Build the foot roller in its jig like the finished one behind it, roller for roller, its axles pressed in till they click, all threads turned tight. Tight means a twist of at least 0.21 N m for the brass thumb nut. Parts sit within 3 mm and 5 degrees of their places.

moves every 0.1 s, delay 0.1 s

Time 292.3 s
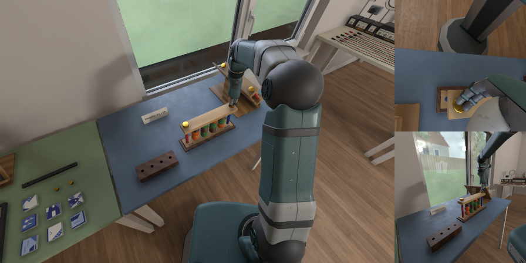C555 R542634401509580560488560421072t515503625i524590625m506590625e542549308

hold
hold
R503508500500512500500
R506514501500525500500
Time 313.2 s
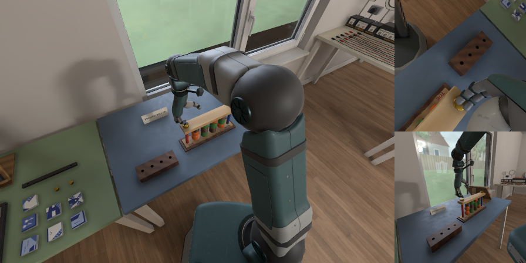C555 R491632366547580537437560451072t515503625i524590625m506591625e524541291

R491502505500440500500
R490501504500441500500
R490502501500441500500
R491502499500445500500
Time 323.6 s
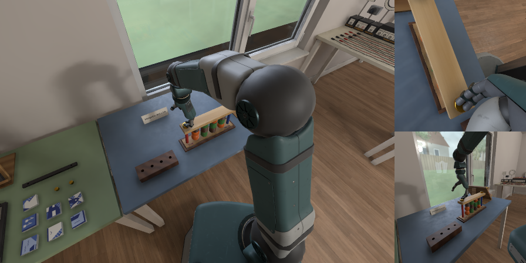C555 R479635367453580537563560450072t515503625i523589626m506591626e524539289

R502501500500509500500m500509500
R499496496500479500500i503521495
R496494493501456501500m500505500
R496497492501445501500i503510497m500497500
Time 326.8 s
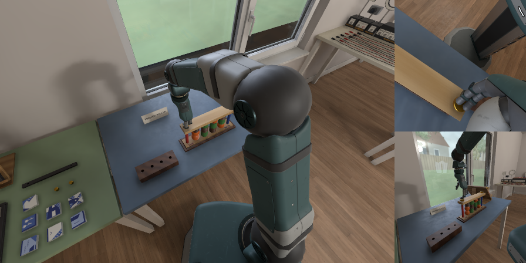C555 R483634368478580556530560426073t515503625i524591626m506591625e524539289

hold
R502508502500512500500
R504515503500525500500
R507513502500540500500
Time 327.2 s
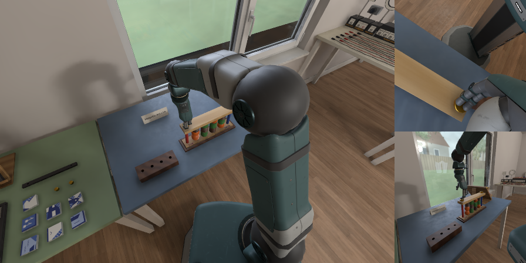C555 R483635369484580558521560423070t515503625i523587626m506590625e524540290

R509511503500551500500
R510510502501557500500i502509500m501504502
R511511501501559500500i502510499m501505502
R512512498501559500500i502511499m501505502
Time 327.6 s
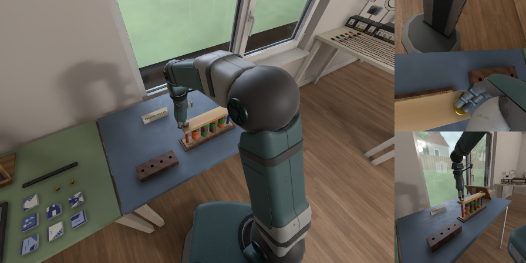C555 R488635368527580553465560428067t515503625i523584626m506587624e522541292

R511514497501559501500i502512499m500505502
R510515495501559501500i502512499m500506502
R509516493500559500500i501513499
R508517492499559500500i501515499m500507502
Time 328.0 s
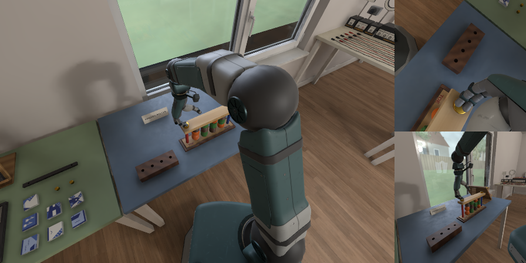C554 R492636363558580517423560479068t515503625i524585625m507587624e523542294

R506518491499559500500i501516499m499508503
R504518491498559500500i501517499m499509503
R502517490497559500500i501519498m499510502
R500517491496559499500i501521498m498511502
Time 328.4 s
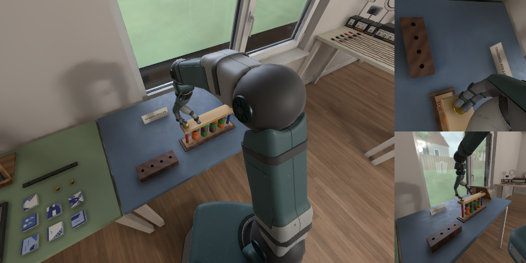C554 R491636358549582470432557545066t515503625i524583625m508586625e524541293

R497517491495558499500i501523497m498512502
R494517492495558499500i501524497m497513503
R493517494494558499500i501526497
R492517495494557499500i502527496m498514503
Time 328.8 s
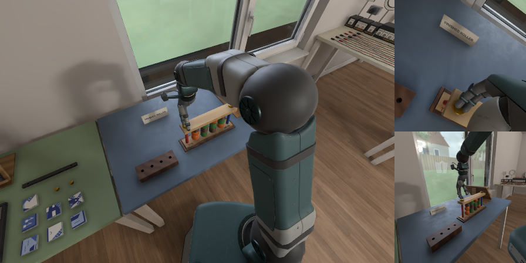C555 R486636355508583445485556582067t515503625i522584626m507587625e526539290

R491517497494557499500i503527495m498514502
R491518499493556499500i503528494m499515502
R489519501493556498500i503528493
R490519503494556499500i504529493m500516502
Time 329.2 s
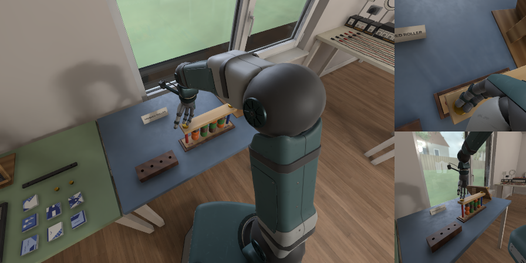C554 R480635357463581455546559567068t515503625i523586626m505588625e527538289

R491519506495556499500i504529493m501516501
R493519508496556499500i504529493m501517501
R495519509497556499500i504529493m501517501
R497517510498556499500i505529493
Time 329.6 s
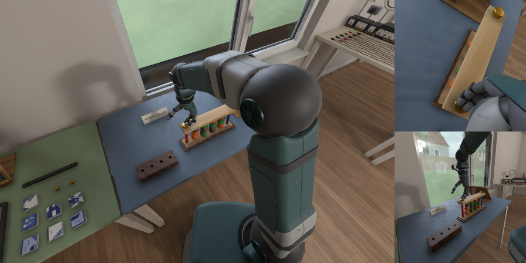C554 R477635361440580493579561511070t515503625i523588625m506589625e525538289

R500516510499556500500i505529493m500516501
R502515510500556500500i505529493
R504513509500553500500
R502511506501534500500
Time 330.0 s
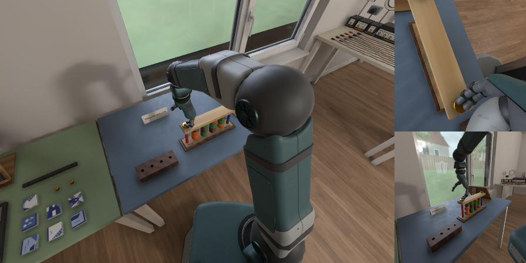C555 R479634367453580536563559450074t515503625i524591625m507593625e524539289

R501509503501514501500
R500507501i503523493m500509501
R500505500m500507500
R501501499i502517494m500504500
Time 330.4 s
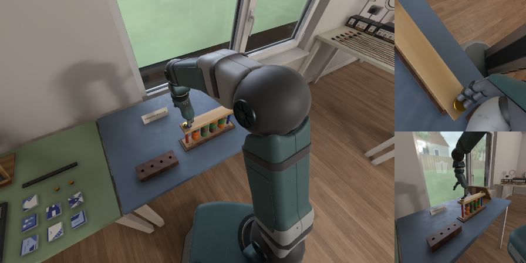C555 R480633367462581545552559438080t515503625i525599624m507598626e524540289

R501497499i501513496m500502500
R501497500i500502499m500499500
Ri498482505m500495500
Ri497479505m500492499
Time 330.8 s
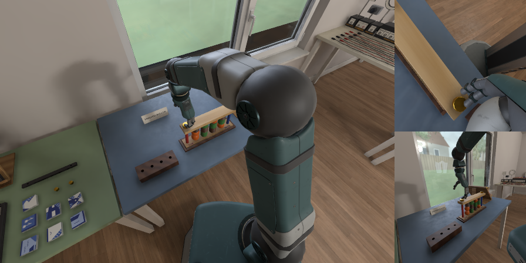C555 R481632367462580546551560438087t515503625i526610621m506599626e525539288

Ri498484503m500492499
hold
hold
R500491500500499500500
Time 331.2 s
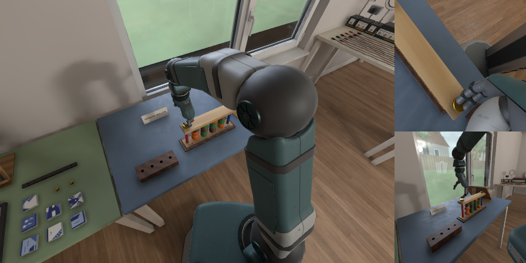C555 R481632367462580546551560438073t515503625i524591625m506591625e525539287

R501483500501497500500
R504483501503490501500
R507489502505481502500
R511495504508470502500
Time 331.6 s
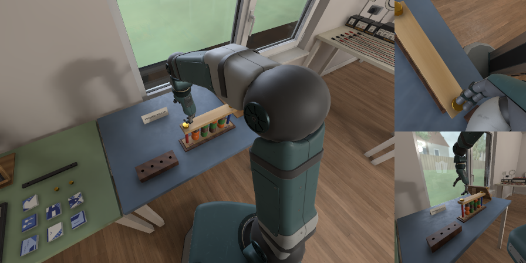C555 R482626367456578544556562446073t515503625i524591625m506591625e527537285

R513497505510462501500
R515498505513456500500
R515500506515453497500
R515501506516452495500
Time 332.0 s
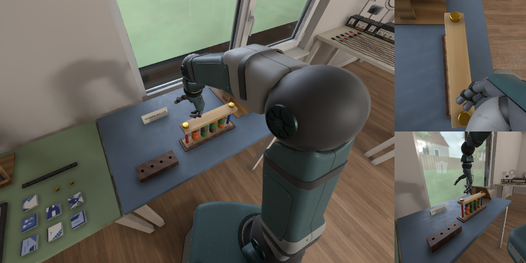C555 R486625368435572524573568495073t515503625i524591625m506591625e532534280

R514501506517453492500
R513501506518453490500
R512501505518454487500
R511502504518455485500
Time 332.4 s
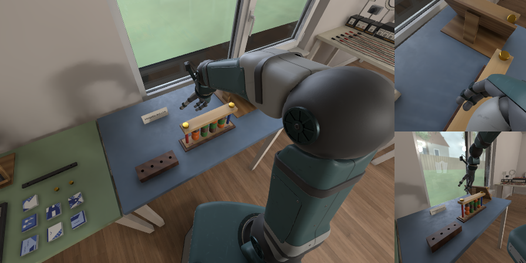C555 R491625370437578497562552559072t515503625i524591625m506591625e536532277

R511502504519456483500
R510502503519457481500
R509502503519458480500
R508503502520458478500
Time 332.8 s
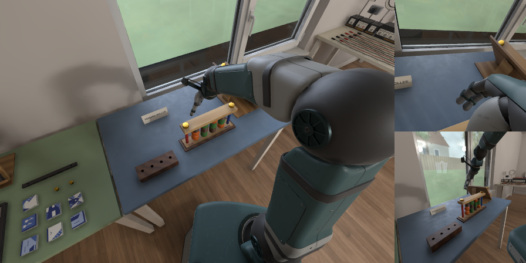C555 R497627371465593489519519596072t515503625i524591625m506591625e538532275

R508503501520459476500
R508503500520461475500
R508504499521462474500
R508506498521463472500
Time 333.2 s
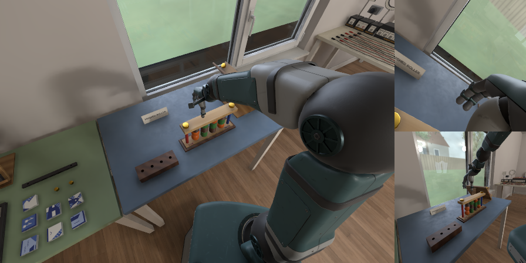C555 R501628372502600508463493593072t515503625i524591625m506591625e539531272

R509506498522464470500
R509507498522466469500
R509508498522468468500
R510508499523470467500
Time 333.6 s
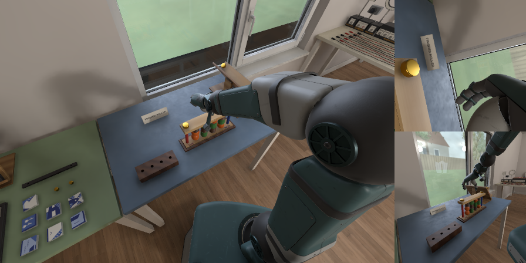C555 R506630373529584547419495559072t515503625i524591625m506591625e539530270

R511509499523472467500
R511509499521476469500
R509507499518481473500
R507505500514487480500
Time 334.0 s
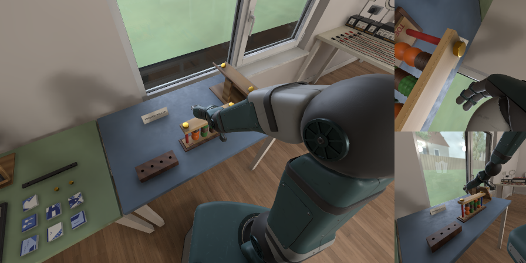C555 R510632374534547581406522527072t515503625i524591625m506591625e539531271

R505504500509492487500
R504503500505496492500
R502501500503498496500
R501500500501499498500
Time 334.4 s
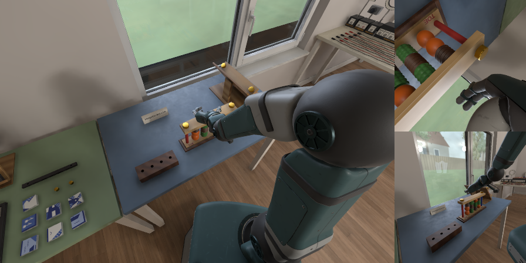C555 R512633374532531590409536520072t515503625i524591625m506591625e538531274

hold
hold
R504494503498499496500
R507488507495498490500
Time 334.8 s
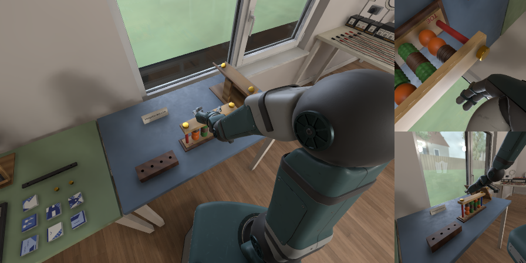C555 R512633374532530590409538519072t515503625i524591625m506591625e538531274

R512487511492495484500
R517491515488493479500
R520494518486490476500
R522496519484488477500
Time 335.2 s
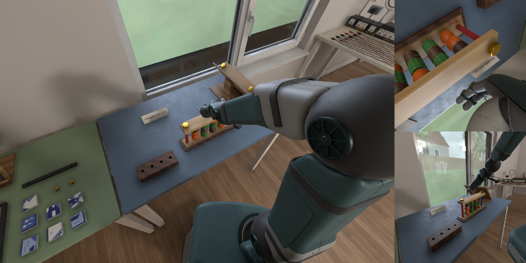C555 R518628380532534588421561505072t515503625i524591625m506591625e540531271

R523498519483487478500
R523500519482486480500
R523501519481485482500
R524501520480483484500
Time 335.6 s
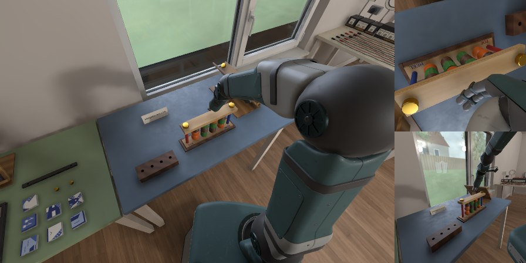C555 R526628387527546585446580474072t515503625i524591625m506591625e540532278

R525501520480482486500
R525502520480481488500
R524502520479481491500
R523503519480482494500
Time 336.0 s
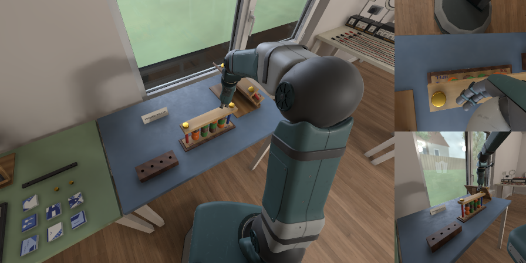C555 R535629395516565574474575440072t515503625i524591625m506591625e540538292

R518503515485486496500
R513502510489490498500
R507500505494494499500
R503500503497497500500
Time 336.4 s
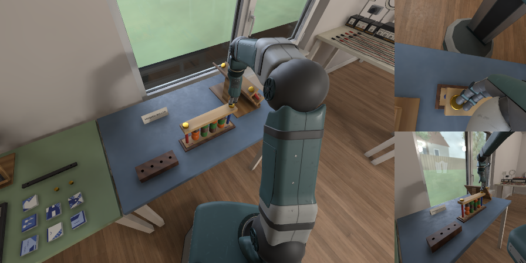C555 R542631401507579561491561422072t515503625i524591625m506591625e542547306

R501500502499499500500
hold
hold
hold
R500507499
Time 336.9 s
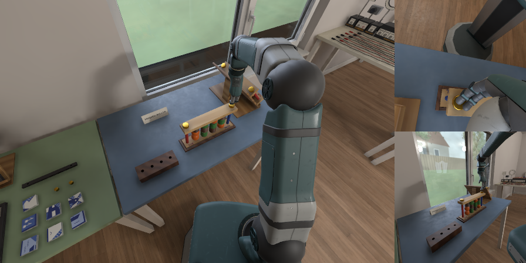C555 R542631401506580560492560420072t515503625i524591625m506591625e542549308

R500515500500502500500
R502517501500512500500
R505515501500524500500
R508512499500539500500
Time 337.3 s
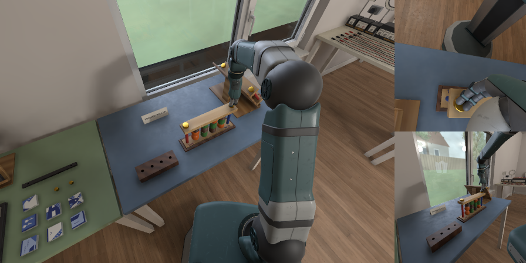C555 R543635401510580559487560421071t515503625i524589625m506590625e542550309

R510511499500551500500
R510510497501557500500i501508501
R510510495501558500500i502510500m500505502
R508511493501558500500i502511500m500506502
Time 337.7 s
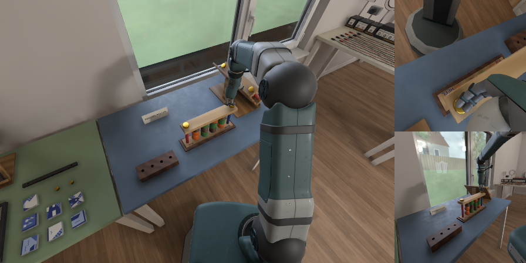C555 R547636399545580540441560446067t515503625i522583625m507587624e543552312

R507513492501559500500i503513499m499507503
R505514490500559500500i503515499
R503515489500559500500i503517499m499509503
R501516489499559500500i504519498m499510503
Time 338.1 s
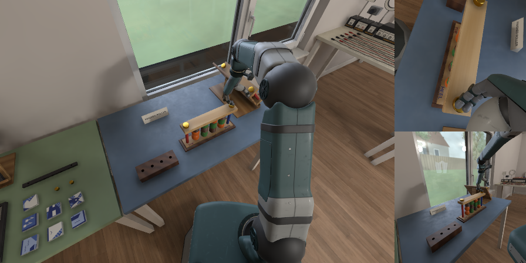C555 R549636394560580501420560500066t515503625i522582626m507586624e544553313

R499516488498560501500i504521498m499512503
R496516489498559501500i505523497m499513502
R493516490497558501500i505525496m499515502
R491516492496558501500i505527496m499516502
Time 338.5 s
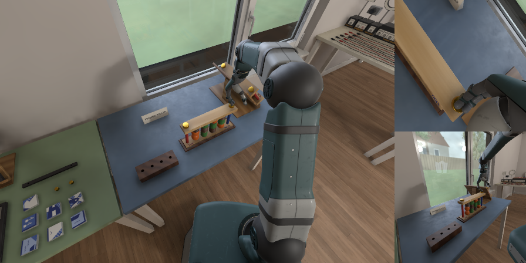C555 R546636389535582454453558567065t515503625i523581626m506585625e545551311

R490517494495558501500i505527496m499515502
R489517496495557501500i505527495m500516502
R489517498494557501500i505528495
R488518501494556502500i505528494m500515502
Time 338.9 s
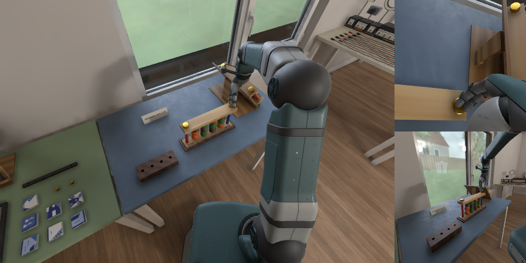C554 R540636388488583445516556581069t515503625i524585626m506589625e545549309

R488519503494557501500i504527494
R490519505494556501500i504527494
R491520507494556501500i504527494m501514502
R493520509495556501500
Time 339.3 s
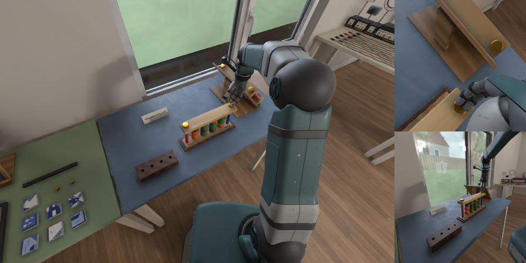C554 R535635391449581472568558545071t515503625i524588625m506590625e545547307

R495520510495556501500i504528493
R497520511496555501500i503528493
R500520511497556501500
R502518510498556500500i503528493m500514502
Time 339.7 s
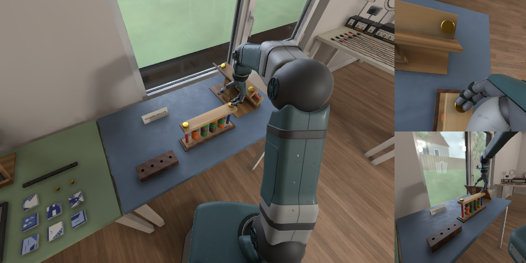C554 R534635397442580516578561482071t515503625i524589625m507590625e544547307

R504517510498557500500
R506515508499557500500i503528493
R507514507500553500500
R505511504501534500500m499512501
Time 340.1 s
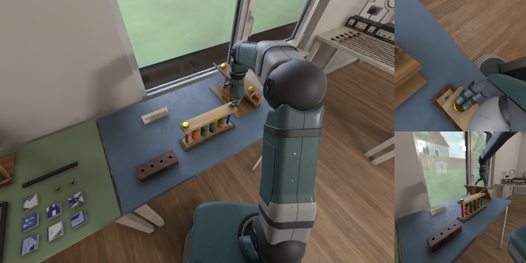C554 R538634401470580552540560430073t515503625i525591625m507592626e543549308

R502509503i502525493m499510501
R500508502i501522493m500508500
R500506500502501500500i501519494m500506500
R500501500i500516495m500504500
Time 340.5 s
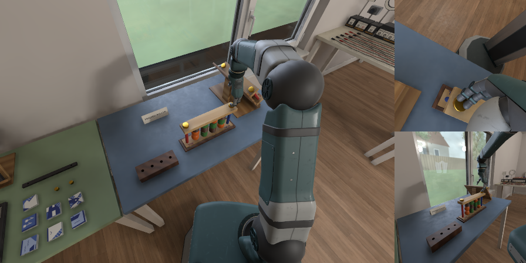C555 R540634402487581558518559421079t515503625i525598625m506596627e543549309

R500497500501501500500i500513496m500502500
R499497500i499508497m500499499
Ri499497500m500494499
Ri499483504m500492499
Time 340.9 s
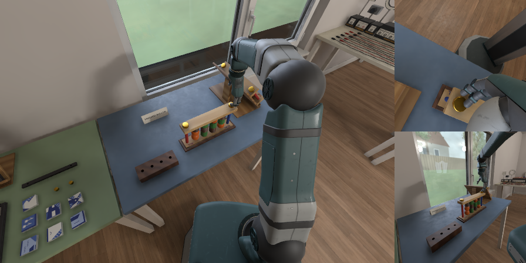C555 R540632401487581558517559421087t515503625i525611621m506599627e543548307

Ri499482504
Ri499487503
Ri500494501
R501499500t500494500i500503501m500505500
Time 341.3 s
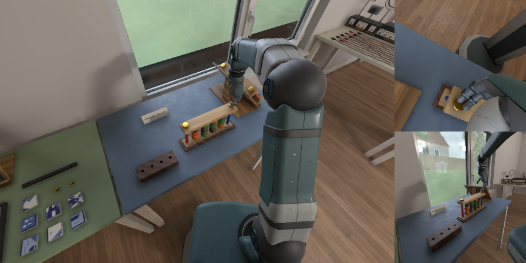C555 R540632401487580559517560422074t515503625i524593625m506591626e543548307

R501490499t500485498i500511500m500515499
R500479499m500515500
R500468496i500508499
R500462493i500505499m500503500
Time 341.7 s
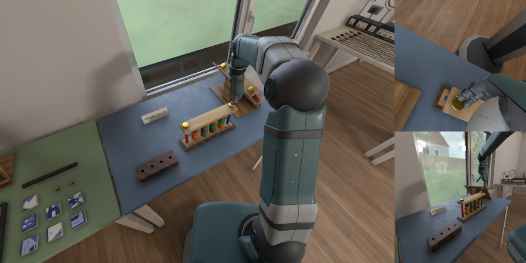C555 R540628401487580559517560422096t515492623i524601625m506603625e543547306

R501459491i500503499
R501460491
R500467493
R500477495
